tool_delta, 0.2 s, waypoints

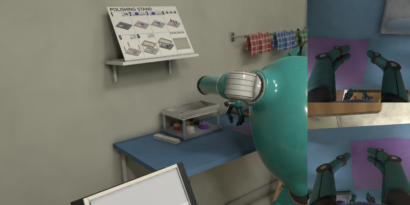R 602 509 1770, -1 100 1, 54 1 -84, 40, tips 0 -29 145, 12 28 147, -12 28 147. L 434 506 1663, -1 100 1, -51 -1 86, 40, tips 0 29 146, 12 -28 146, -12 -28 147. Base. Camera 558, -2 21 98, 100 7 0

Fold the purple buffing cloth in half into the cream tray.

R502500517500500500501t500500500i500499500m500500500 L497503516500500500501t500500500i500500500m500500500
